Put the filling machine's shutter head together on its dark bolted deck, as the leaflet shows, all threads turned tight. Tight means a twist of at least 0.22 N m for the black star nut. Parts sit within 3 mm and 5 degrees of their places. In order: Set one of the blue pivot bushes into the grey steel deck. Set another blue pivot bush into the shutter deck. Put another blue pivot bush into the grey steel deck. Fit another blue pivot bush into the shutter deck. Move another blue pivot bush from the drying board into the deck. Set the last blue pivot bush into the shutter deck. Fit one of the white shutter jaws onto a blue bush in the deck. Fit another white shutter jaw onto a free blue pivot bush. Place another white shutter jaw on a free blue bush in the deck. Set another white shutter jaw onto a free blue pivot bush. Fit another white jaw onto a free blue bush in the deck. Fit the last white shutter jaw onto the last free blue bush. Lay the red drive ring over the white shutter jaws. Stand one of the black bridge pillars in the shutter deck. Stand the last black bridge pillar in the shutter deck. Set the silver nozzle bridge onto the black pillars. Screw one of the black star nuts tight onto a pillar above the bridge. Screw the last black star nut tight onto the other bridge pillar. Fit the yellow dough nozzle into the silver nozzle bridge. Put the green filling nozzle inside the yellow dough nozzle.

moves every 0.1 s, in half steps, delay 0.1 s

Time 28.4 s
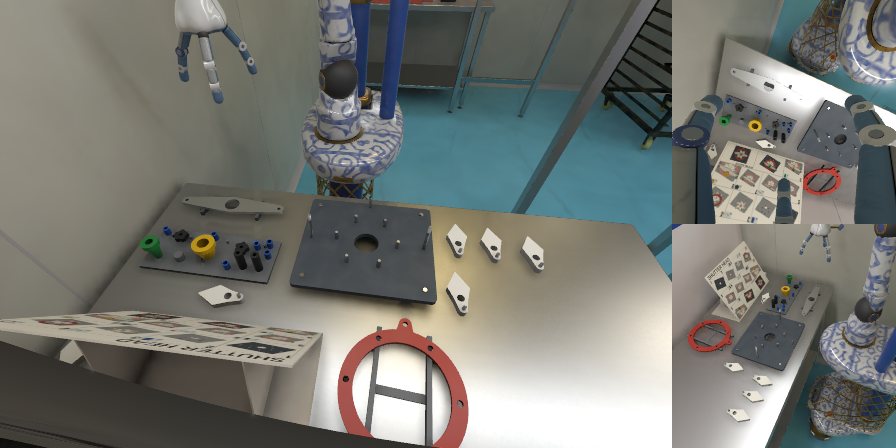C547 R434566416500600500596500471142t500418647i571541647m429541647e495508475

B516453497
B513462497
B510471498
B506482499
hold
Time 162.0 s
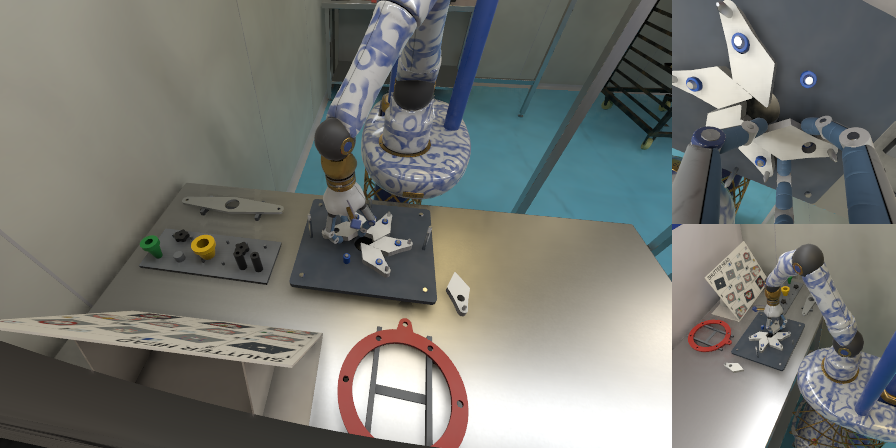C547 R505639375509600501404508528047t500470646i526516646m471517646e541521417

R502510500501500513500
R502510500500500508500
R502512500
R500512500
R498510500
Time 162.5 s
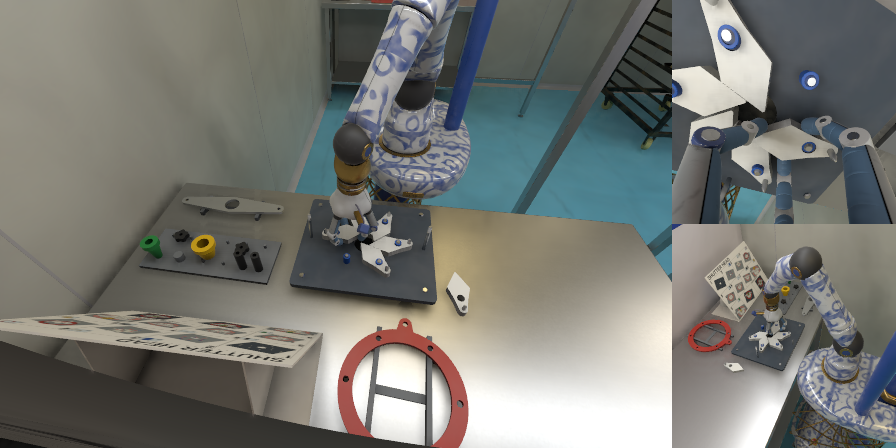C547 R505642375498600501404498528047t500470646i526516647m471517646e545521416

R500510500t499506498i486498495m517492494
hold
R500500500
hold
hold
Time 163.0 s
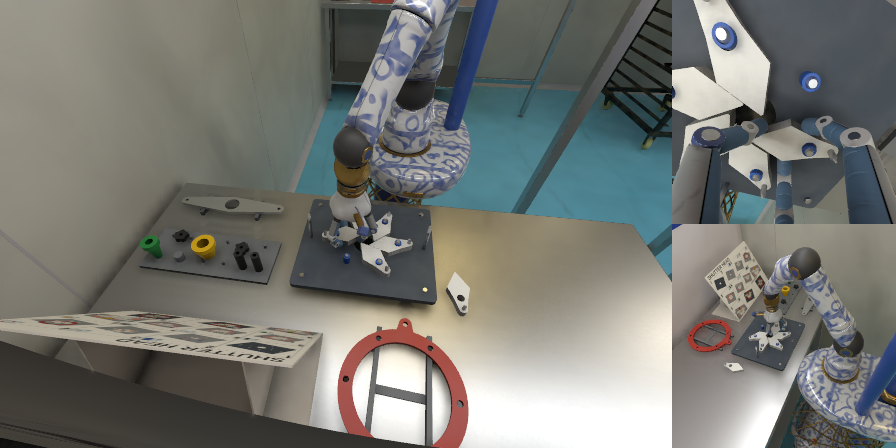C547 R505644375498600501404498528047t500471645i526516646m471517646e544522415

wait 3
Rt499505498i488497496m516492494
Rt500502500i494499499m508496498
R500498500t500500501i500501500m500500501
Rt500499500i501501500m499501500
Rt500499500i501501500
Rt500498499i502501499m499501499
R500496500t500497500i503502500m498501500
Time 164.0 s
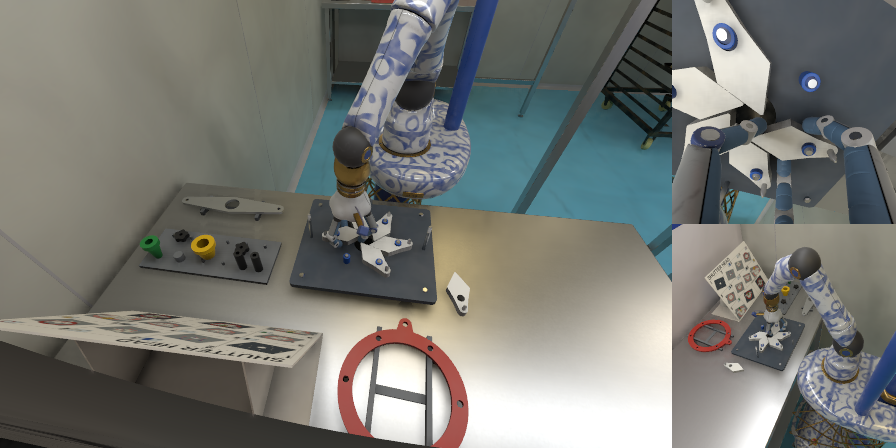C547 R505643375498600501404498528051t500469646i528517646m468519647e544522415

R500486500t500494500i505503500m496502500
R500476500t500494501i505502501m497501500
R500464502m499500500
R500454500t500497500
R500454500
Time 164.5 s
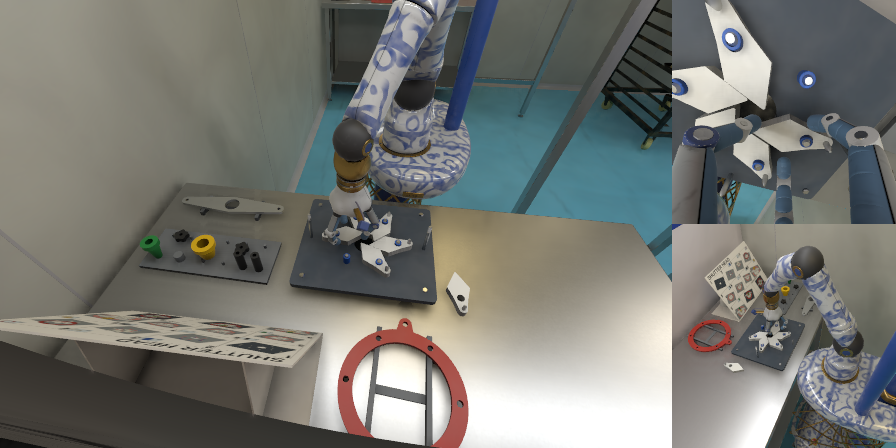C547 R505639375498600501404498528061t500462646i533519647m465520646e545520418

R500464500t500499500
R500480500
R500492500
hold
hold
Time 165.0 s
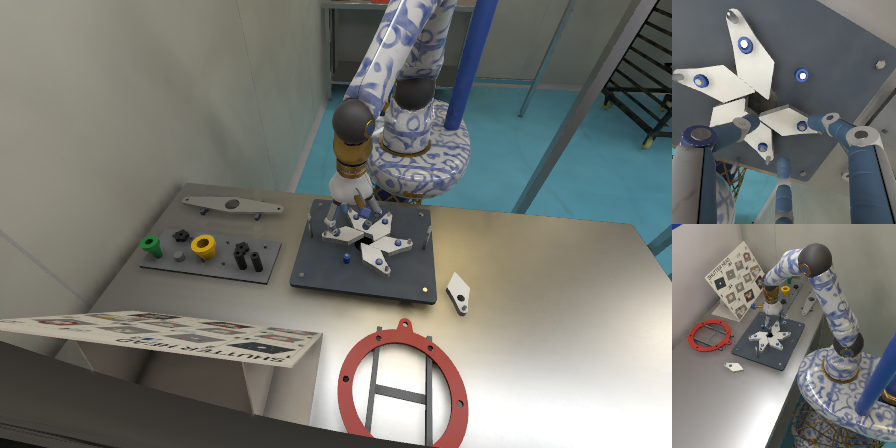C547 R505631375498600501404498528063t500460646i534519647m465520646e547517423

R515498489500488500500t500502500i497498500m502499500
R530496476500474500500t500508500i493496500m507496500
R548492462500460498500t500512500i489494500m510494500
R561490453500446498500t500512500i489494500m510494500
R578488438500432498500t500512500i489494500m510494500
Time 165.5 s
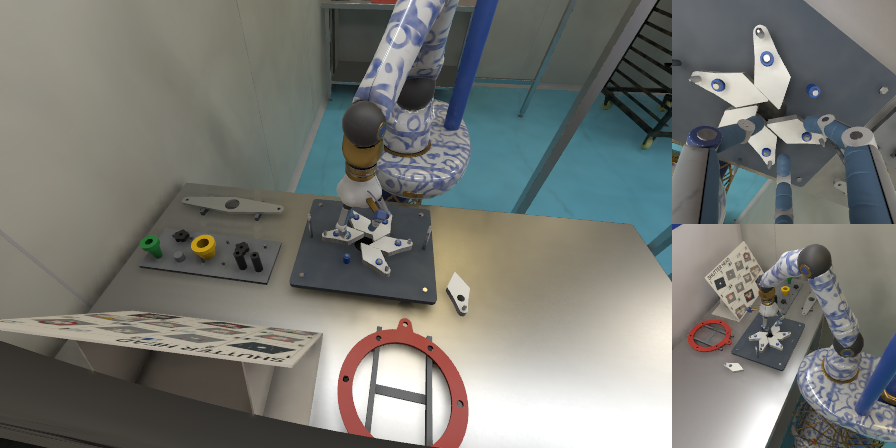C547 R510630371498600501401498512049t500468646i527516647m471516647e548517422

R593486430500422498500t500512500i490494500m510494500
R598488427500418498500t500505500i495497500m506497500
R596494426499416498500t500504500i496498500m505498500
R594510424499418496500t500502499i497498498m503499499
R594524426499418496500t500506498i492495496m507496497
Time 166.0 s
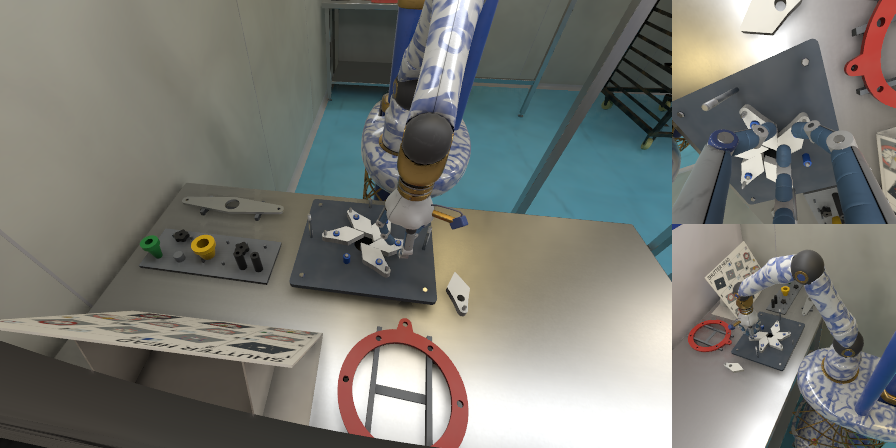C547 R533627353498600501416499445021t500482647i515509647m483510647e553520417

R594532426499418498500t500501500i498499499m501499499
R593532430499420498500t500503499i495497498m505497498
R583530437499430498500t500498501i504502502m499501502
R568528448497442497500
R545528465497460497500
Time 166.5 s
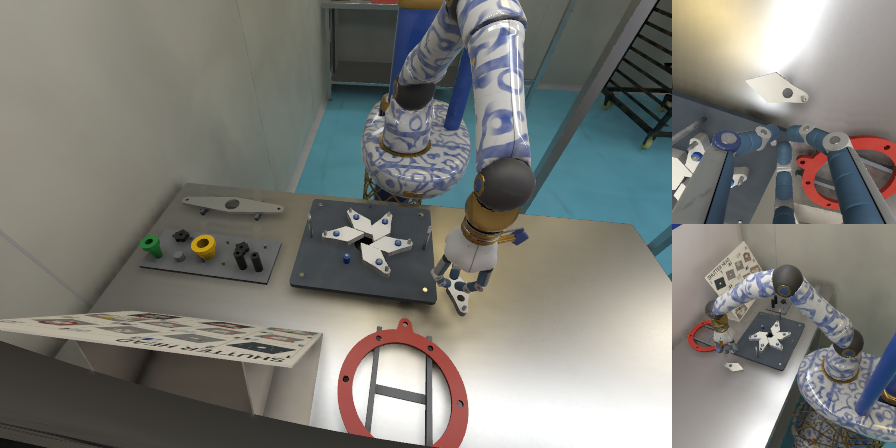C547 R557635334499600501473501404011t500486645i510506645m488507645e558531403

R525528479498478500500
R511522490498490500500m499500500
R503514497
hold
R498502501
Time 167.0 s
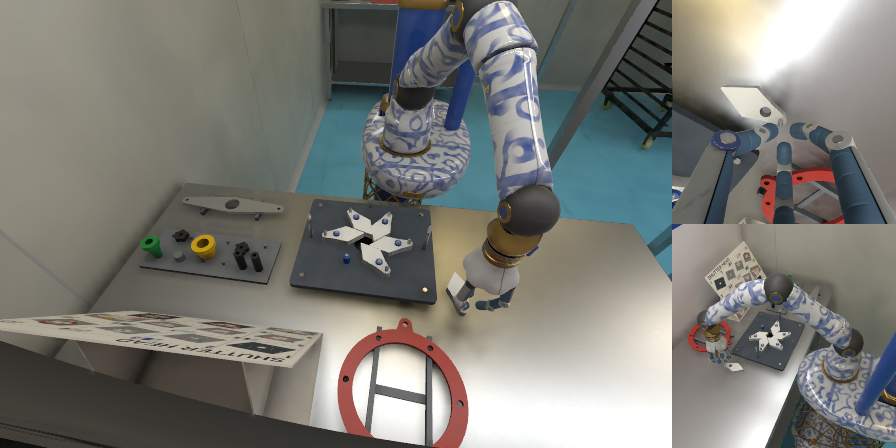C547 R564641328500600500494500400017t500484646i514508646m486508647e559536398

hold
hold
R499514504
R498530508
R499534506
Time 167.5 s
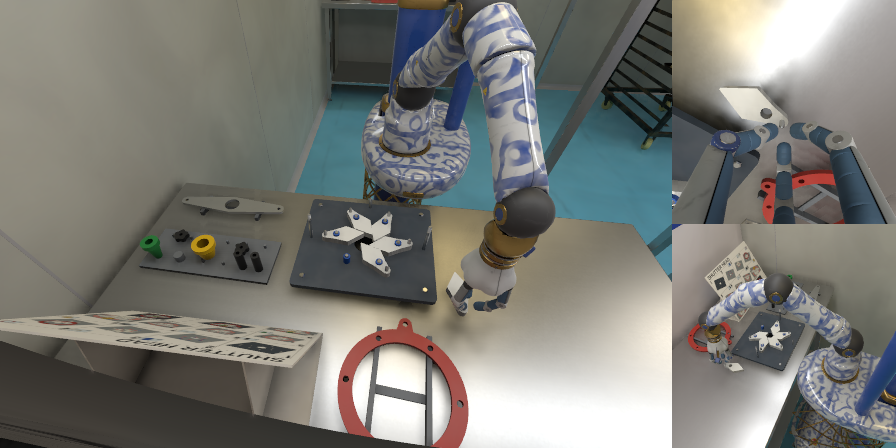C547 R564643329500600500494500400017t500484646i514508646m486508647e559536398

R500528502
R500520500
R500514500
hold
hold
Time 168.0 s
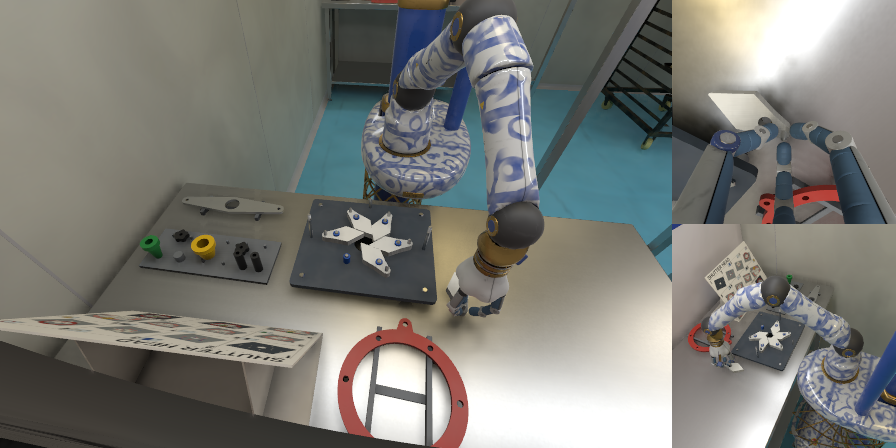C547 R564649329500600500494500400017t500484646i514508646m486508647e559539395

hold
Rt500504501i496498500m505497500
hold
Rt500505500i496498500m505497500
Rt500506500i496497500m505497500
Rt500505500i496497500m505497500
Rt500499500i498499500m501500499
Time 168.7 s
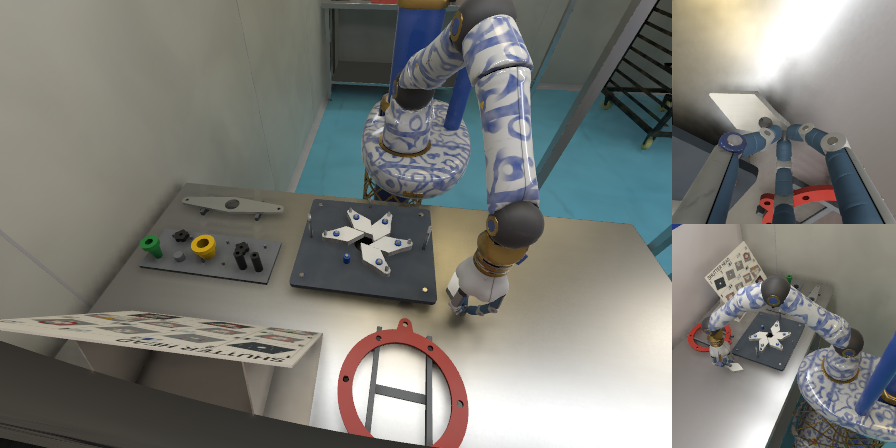C547 R564649329500600500494500400006t500489647i510506647m491505647e559539395

Rt500506496i492495495m509494494
Rt500513492i484491489m517490488
Rt500518490i479488484m522487484
Rt500517490
R500492500
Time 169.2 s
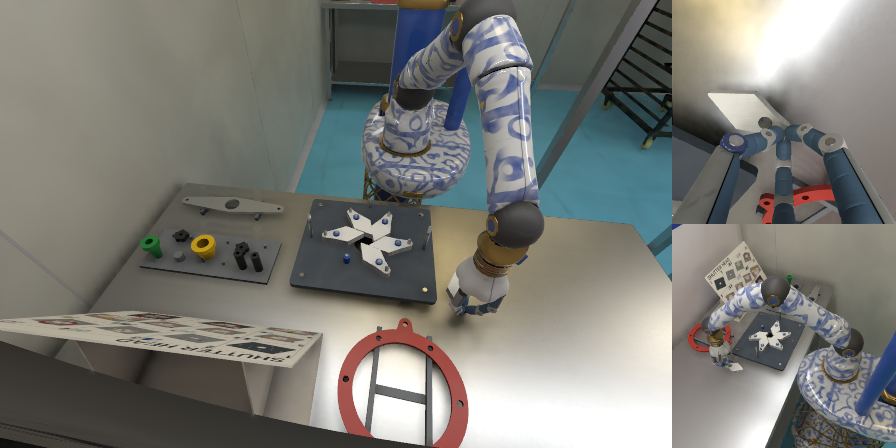C547 R564649329500600500494500400003t500491646i508505646m492505647e559539395

R500474500
R486454505502502499500
R464444512504506499500
R436444520505512497500
R409448528507518497500
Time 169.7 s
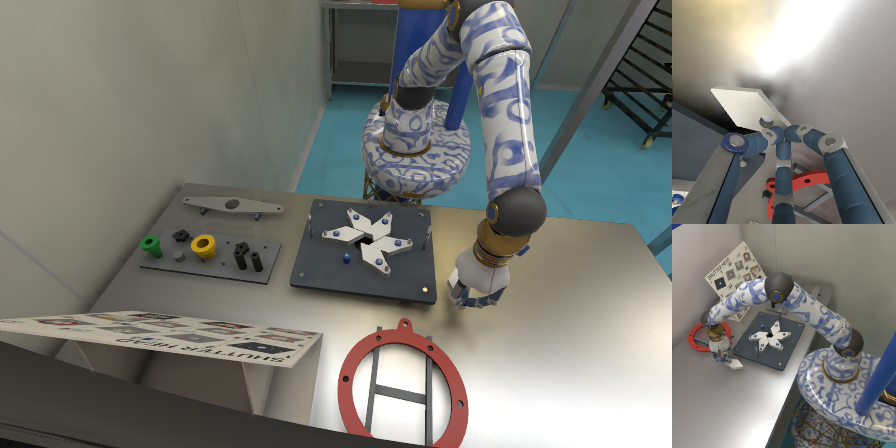C547 R561641330500600501492501400002t500491646i508505646m492504646e557535399

R394452532509520496500
R387458535511520496500
R384466536511520498500
R384472536511520498500
R384482536511522498500
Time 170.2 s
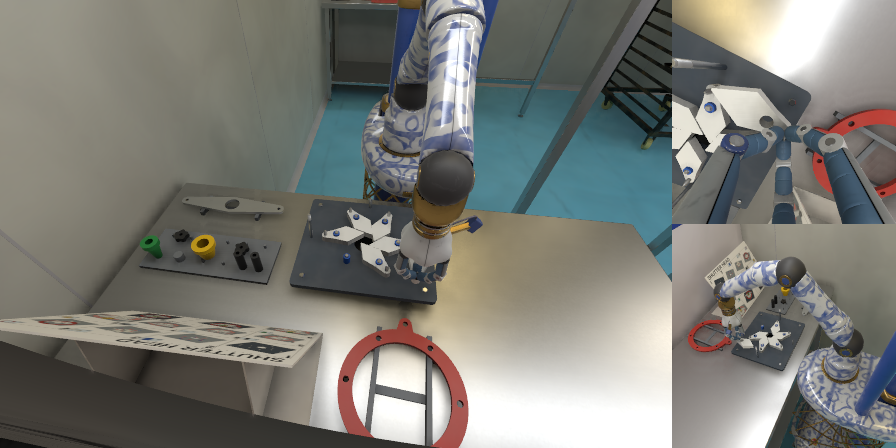C547 R534629339504600508475508404002t500491646i508505646m492504646e545529405

R382498538511522498500
R389508533511520498500
R402510530508518500500
R428514524506514501500
R455520516504508501500
